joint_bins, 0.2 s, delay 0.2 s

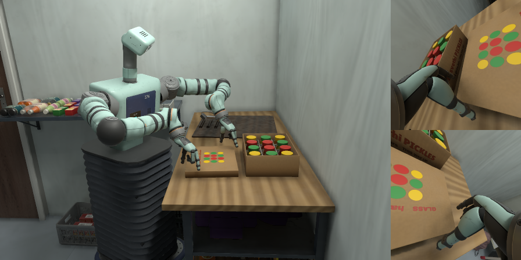R joints 84 50 -76 128 87 -120 148, 451 -96 48, 0 0 -100, 98 -22 0, 57, tips 12 -8 104, 13 86 105, 5 37 62. L joints 65 73 -59 131 72 -83 91, 465 185 49, 0 0 -100, -98 21 0, 57, tips 13 8 104, 13 -86 105, 5 -37 62. Torso joints 211. Base. Camera 1117 -974 546, -56 77 -31, 82 57 -4

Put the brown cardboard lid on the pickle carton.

120 126 129 127 120 128 125 148 128 134 129 128 122 129 128 128 128 124 125 127 126 122 130 129 156 128 123 128 128 132 128 128 128 128 127 128 128 128
